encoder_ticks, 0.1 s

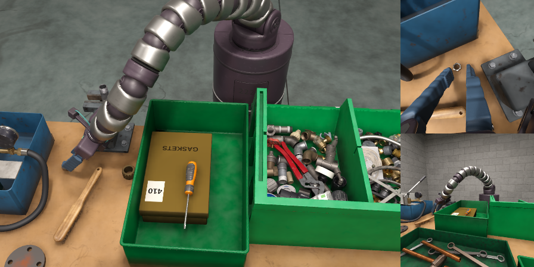R joints 33 22 3 16 -54 15 -77, 467 -574 42, -15 -58 -80, -97 26 0, 40. Torso joints 114. Camera 1275 -99 1127, -65 -5 -76, -7 100 -1
2429,2304,2084,2227,1436,2222,1175,40,114

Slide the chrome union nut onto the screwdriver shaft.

2432,2306,2082,2225,1432,2221,1173,40,114
